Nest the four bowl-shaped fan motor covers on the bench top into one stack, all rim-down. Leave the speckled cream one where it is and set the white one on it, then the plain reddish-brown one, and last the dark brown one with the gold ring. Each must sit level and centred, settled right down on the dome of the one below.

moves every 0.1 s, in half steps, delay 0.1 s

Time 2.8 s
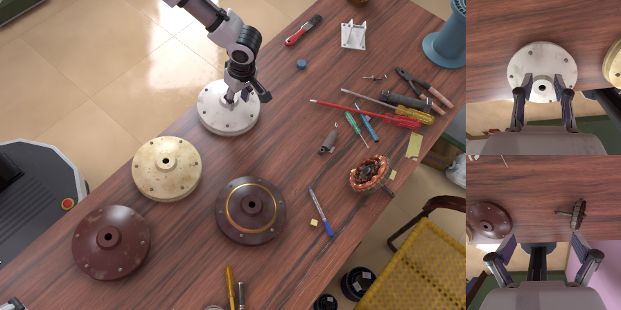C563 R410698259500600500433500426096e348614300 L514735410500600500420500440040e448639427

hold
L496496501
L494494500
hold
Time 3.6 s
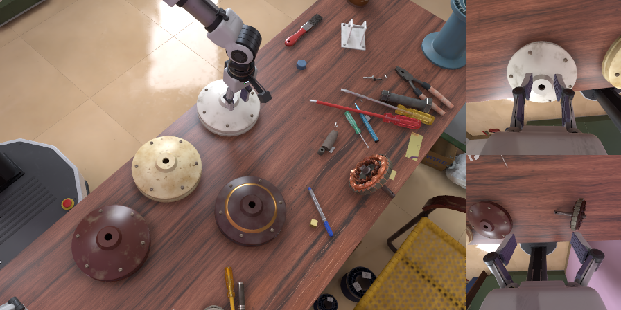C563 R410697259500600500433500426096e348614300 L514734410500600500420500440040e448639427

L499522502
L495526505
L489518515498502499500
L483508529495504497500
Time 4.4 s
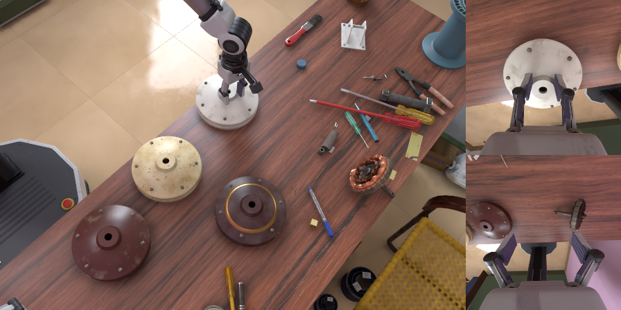C563 R410698259500600500433500426096e348614300 L511739420504600493417500445040e447639438

L482500558488512493500
L487500538493508496500
L490500519498504499500
L494500508
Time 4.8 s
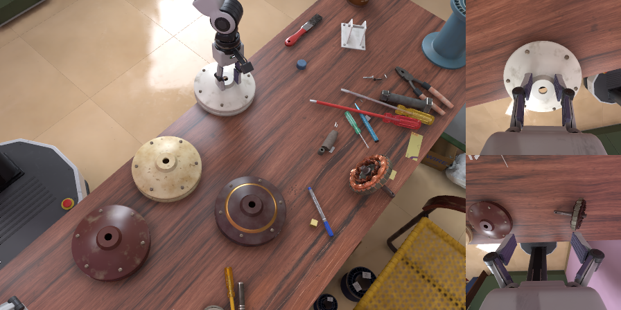C563 R410697259500600500433500426096e348614300 L509739430508599485413500451041e442641457

L494500501500500500500
hold
hold
L496492501
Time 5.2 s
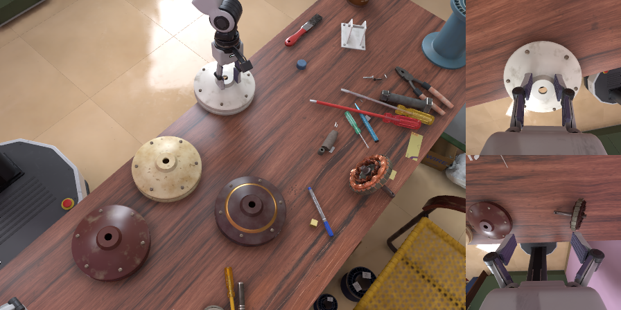C563 R410698259500600500433500426096e348614300 L509739431509598484413500451041e441641459

L499484502497498503500
L500474508489492507500
L500470515482488509500
L498472525476482512500
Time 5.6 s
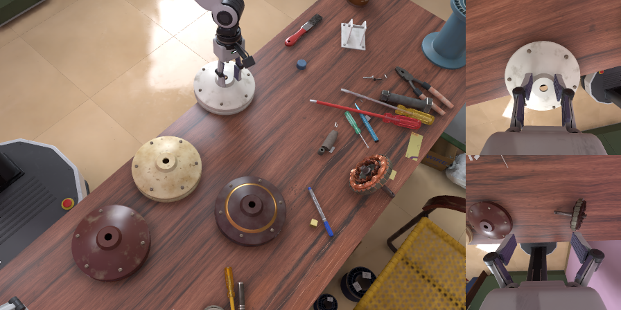C563 R410698259500600500433500426096e348614300 L509737432506598481414495449040e441641459

L496480532471480516503
L491486537468478519500
R498500500 L487488538468480519511
L483490539470480518500
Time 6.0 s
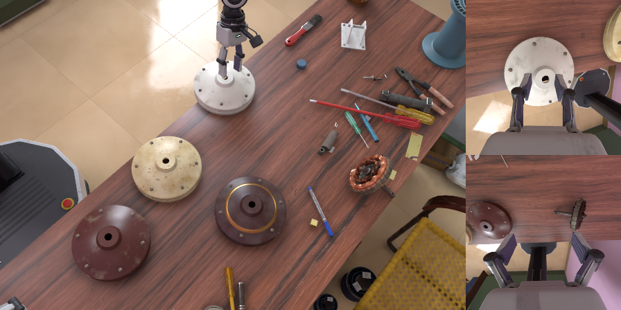C563 R410697259500600500433500426096e348614300 L509733438500593462423476441046e439645465

L481492540470480518509
L479496540468478519500
L477498541468478519500
L477500541470478518500
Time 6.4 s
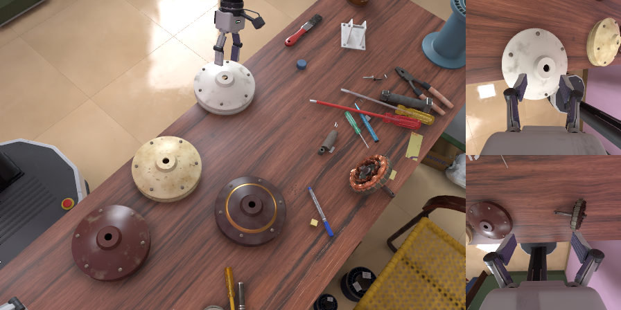C563 R410698259500600500433500426096e348614299 L507733446496582443436454438060e438652470

L475502539470478518500
L473504540470478518500
L473504538470476518503
L474506536471476516500
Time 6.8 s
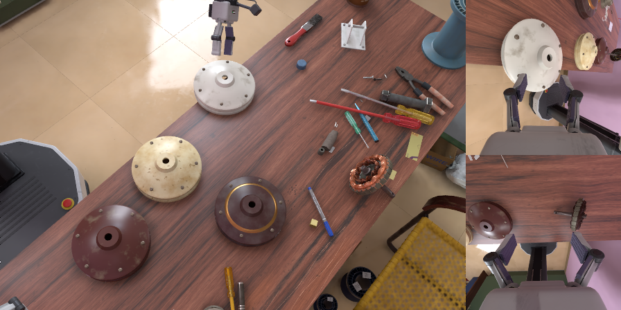C563 R410698259500600500433500426096e348614299 L503734454496569427452435441060e437660472

L474510534471476516500
L473512530469476516500
L475514525469474516503
L478518520471474516500
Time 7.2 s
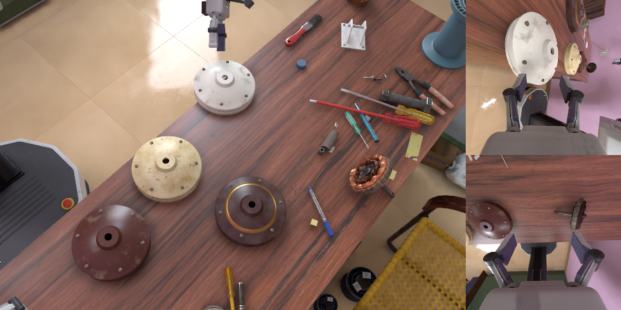C563 R410698259500600500433500426096e348614299 L499736460502553415469419449063e437669472

L479520516471474514500
L482522511469474514500
L485524506468472512500
L489526499468472512500
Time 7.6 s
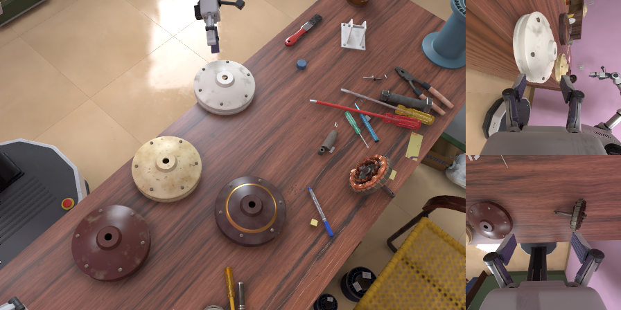C563 R410698259500600500433500426096e348614299 L497741464513536408486408462063e436680472

L492528494468472512500
L496528491468474510500
L497528488470476510500
L498522490475480506500
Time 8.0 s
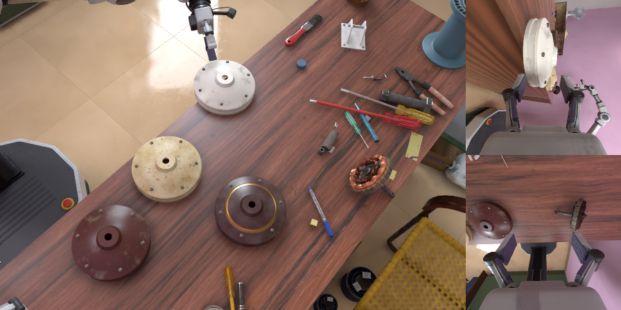C563 R410698259500600500433500426096e348614299 L496747463527518405499402481063e435691469

L498514490483486504500
L497506495490492502500
hold
hold
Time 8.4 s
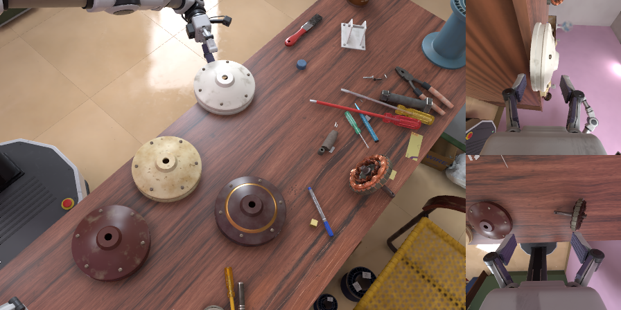C563 R410698259500600500433500426096e348614299 L496750462534509407503400492063e433698467

hold
hold
hold
L497494497
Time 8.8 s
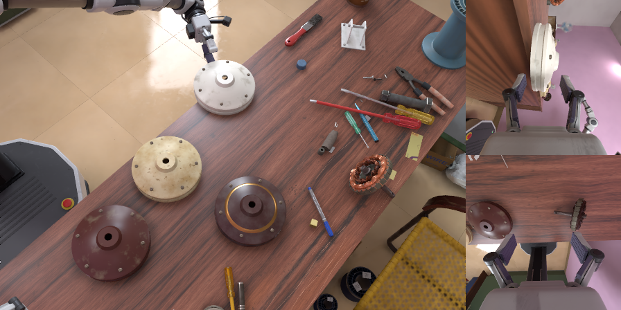C563 R410698259500600500433500426096e348614299 L496750462534509407503400492063e433699467

L497494495
hold
hold
hold
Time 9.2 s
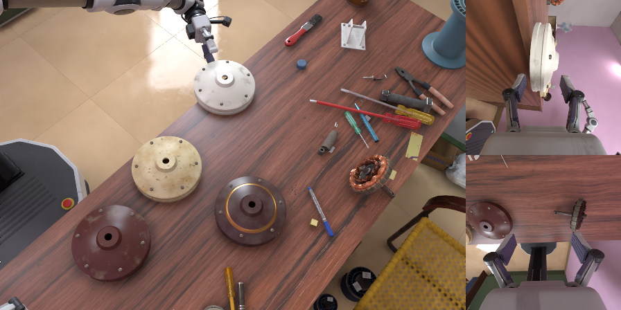C563 R410698259500600500433500426096e348614299 L496750462534509407503400492063e434698467

L499496490
L504498476
L510500458
L513500447
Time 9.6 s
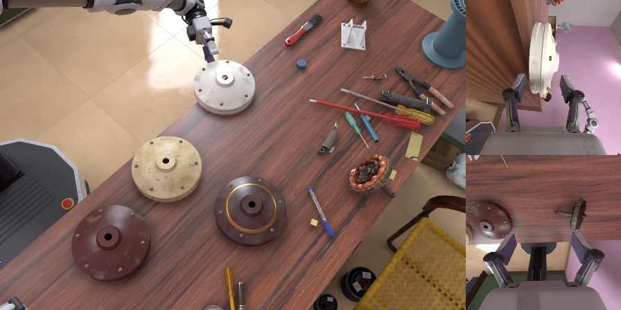C563 R410698259500600500433500426096e348614299 L497751459535509407503400492063e435697466

L514496449500500498500
L510490458498500499494
L504478476493500498500
L499462488488502495491
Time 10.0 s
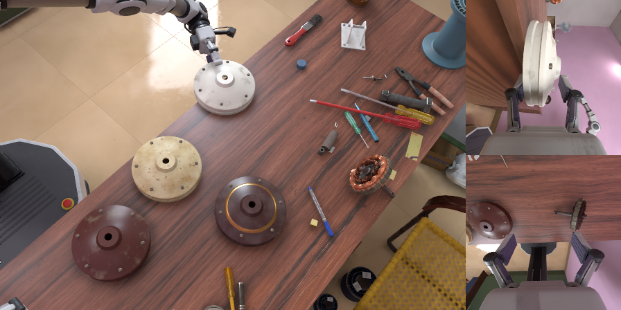C563 R410698259500600500433500426096e348614299 L500750450535507407503400493057e438693462

L499440494484502494500
L500422492482500492492
L502414483482500492500
L504416476484500494492
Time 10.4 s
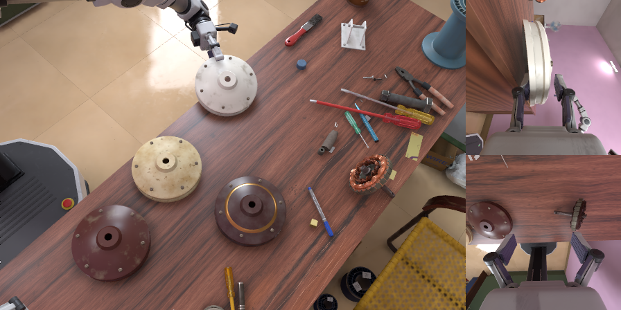C563 R410698259500600500433500426096e348614299 L501740449535496406499400504042e440687463

L508420467488502495500
L510426460491500496495
L513436453493500496500
L512448451493500498500
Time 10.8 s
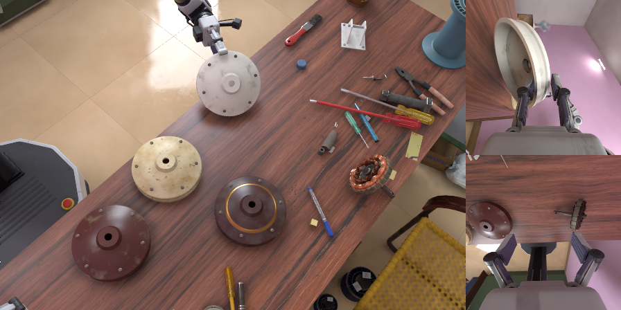C563 R410698259500600500433500426096e348614299 L503726442535487407496401512029e439673468

L510462460495502497500
L507474471
L502484485
L498490492500500500497
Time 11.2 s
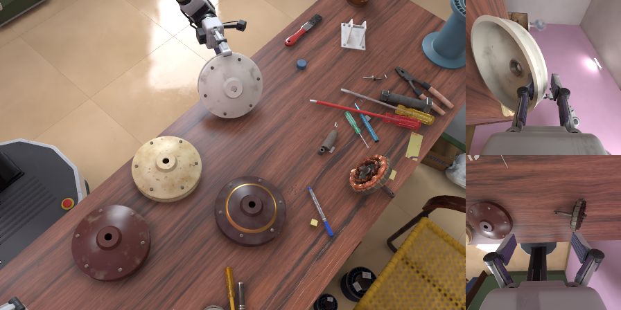C563 R410698259500600500433500426096e348614299 L506720435534484407494401515029e439668470

hold
hold
hold
hold
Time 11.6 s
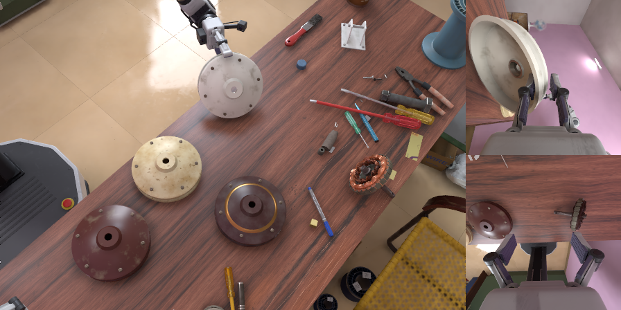C563 R410698259500600500433500426096e348614299 L506719434534484407495401515026e439667470

hold
L496494501500500500474
hold
hold
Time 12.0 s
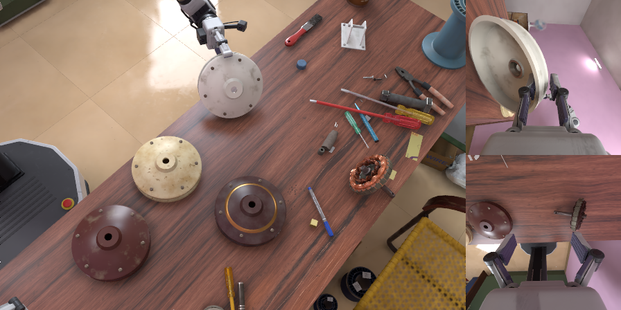C563 R410698259500600500433500426096e348614299 L506719434534485407495401514019e439667470

L494494500
hold
hold
hold
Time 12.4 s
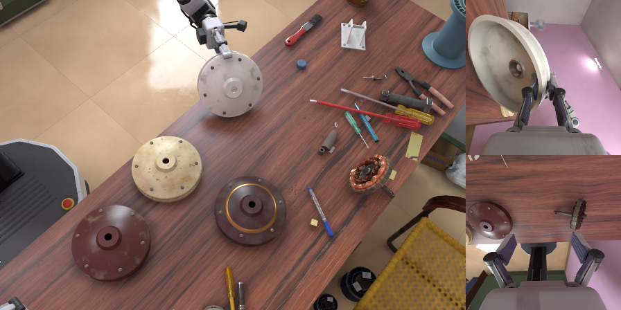C563 R410698259500600500433500426096e348614299 L506719434534485407495401514017e439667470

hold
hold
L496494501
hold
